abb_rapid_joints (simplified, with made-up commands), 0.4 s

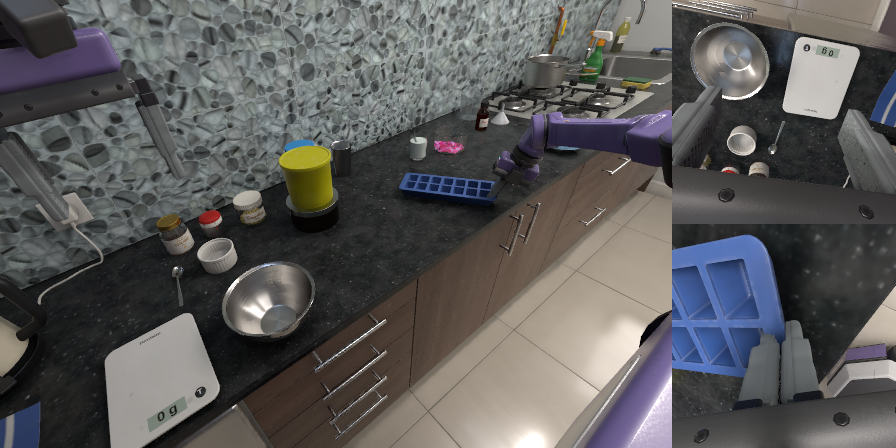R joints 103 72 50 50 111 73 4, 522 -643 25, 30 19 -94, -80 -49 -35, 6. L joints 155 16 43 74 13 -119 75, 488 133 413, 0 0 -100, 0 100 0, 94. Torso joints 770. Camera 142 97 542, 69 -40 -61, -57 -82 -11
T_ROB_R: MoveAbsJ [103.3,71.8,49.9,50.3,111.0,73.3,4.0], v10, fine, tool0;
T_ROB_R: g_MoveTo 5.8;
T_ROB_L: MoveAbsJ [155.5,15.9,43.4,73.7,12.5,-119.5,74.7], v10, fine, tool0;
T_ROB_L: g_MoveTo 94.0;
Set_torso [770.5];

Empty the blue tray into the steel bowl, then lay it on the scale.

T_ROB_R: MoveAbsJ [115.9,77.1,48.2,59.9,98.5,80.0,8.2], v150, fine, tool0;
T_ROB_R: g_MoveTo 5.3;
T_ROB_L: MoveAbsJ [155.6,16.0,43.4,73.8,12.5,-119.4,74.7], v10, fine, tool0;
